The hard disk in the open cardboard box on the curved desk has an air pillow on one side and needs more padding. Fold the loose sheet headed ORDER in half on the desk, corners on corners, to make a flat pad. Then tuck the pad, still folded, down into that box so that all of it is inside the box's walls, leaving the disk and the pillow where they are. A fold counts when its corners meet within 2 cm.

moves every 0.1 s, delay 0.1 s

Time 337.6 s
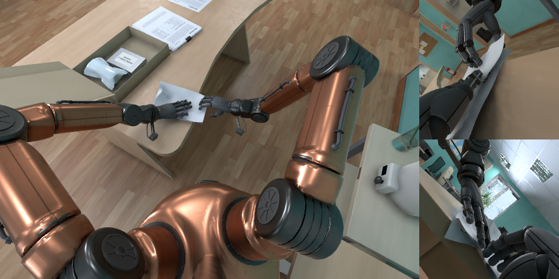C564 R494664360440577519426437524043t512511604i518567605m503567606r490568602e567575329 L461670354515598513424520438026t546413562i522379582m504370584r485378582e395581290

R500513500503500510500 Lr500499496
R498515500503500510500i500499500 Li501502502r500498494
R496515501503500510500 L499504499497500502500m499507508r500498496
R494513502503500510500i500497500 Li500503503m499508509r500501502
R493510503502500507500m500498499 Li499504505
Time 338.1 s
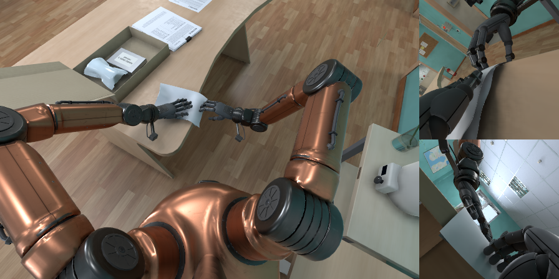C564 R493669360427564524439423520046t512511604i518571605m503569606r490568602e569591330 L461669354515598513424520438027t546413562i523377579m505369583r485377578e395581290

R493507503501500504500i500494500m500498499 Li499505506m498509510r500502503
Ri500493500 Li498506507m497510510r500501501
R496504502i500492500m500500501 Li498507508
hold
Ri500494500m500501500 Li498506506m497510510
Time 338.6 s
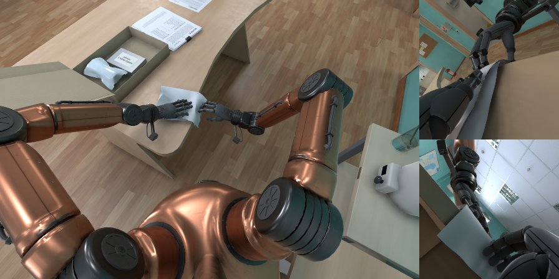C564 R491671361421556525447417517044t512511604i518569605m503566605r490568602e569598330 L462669354515598513424520438026t546413562i524378580m505370585r485379581e395581290

hold
R497503501i500494501m500502500 Li498506506m496510510
Rm500501500 Li498506506
R501500499499500497500 Li498506507m496511510
R506496497499500495500
R511491496498500492500i500497499
R514486495496500489500i500502499e509466494 L497505499
